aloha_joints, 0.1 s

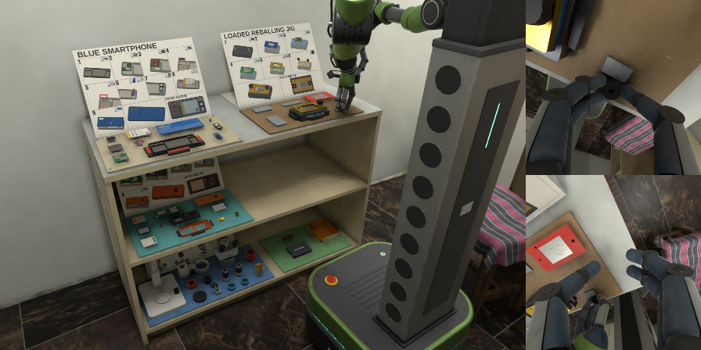R joints 12 11 77 39 -79 100, 554 -250 880, 1 0 -100, -44 -90 0, 32, tips 0 -25 145, 12 24 147, -12 24 147. L joints -40 13 59 27 -41 134, 434 -118 788, -2 4 -100, 34 -94 -4, 17, tips 0 17 145, 12 -17 147, -12 -17 147. Torso joints 772. Base. Camera -633 920 1365, 73 -45 -52, -53 -85 0
[-0.702, 0.226, 1.028, 0.479, -0.722, 2.342, 0.13, 0.000, 0.017, 0.145, 0.012, -0.017, 0.147, -0.012, -0.017, 0.147, 0.205, 0.188, 1.352, 0.686, -1.380, 1.740, 0.25, 0.000, -0.025, 0.145, 0.012, 0.024, 0.147, -0.012, 0.024, 0.147, 0.772, 0.000, 0.000, 0.000]

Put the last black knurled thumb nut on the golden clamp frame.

[-0.701, 0.200, 1.123, 0.447, -0.784, 2.385, 0.02, 0.000, 0.009, 0.143, 0.012, -0.009, 0.144, -0.012, -0.011, 0.145, 0.205, 0.188, 1.353, 0.686, -1.380, 1.741, 0.26, 0.000, -0.026, 0.145, 0.012, 0.025, 0.146, -0.012, 0.024, 0.147, 0.772, 0.000, 0.000, 0.000]
